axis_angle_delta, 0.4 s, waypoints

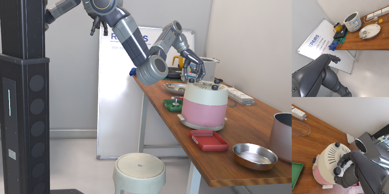R 456 -422 213, 1 0 -100, 38 -93 0, 33, tips 15 23 125, 24 70 125, 7 71 125, -10 40 66, -22 39 60. L 514 217 348, 0 0 -100, -100 0 0, 96, tips 15 12 123, 23 -106 124, 6 -106 125, -10 -40 66, -21 -39 60. Base. Camera -701 -907 460, 81 51 -28, 55 -83 9

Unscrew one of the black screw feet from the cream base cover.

right position: -0.1 0.0 -0.3; rotation: -0.04 0.09 -0.99 5.5; gripper: 3.2; thumb: 0.1 0.0 -0.1; index: 0.0 0.0 0.0; middle: 0.0 0.0 0.1; ring: 0.0 0.0 0.0; little: 0.0 0.0 0.1
left position: -0.1 0.0 0.0; rotation: -0.36 -0.93 -0.08 0.1; thumb: 0.0 0.0 0.0; index: 0.0 0.0 0.0; middle: 0.0 0.0 0.0; ring: 0.0 0.1 0.0; little: 0.0 0.0 0.0
base: 0.0 0.0 0.0
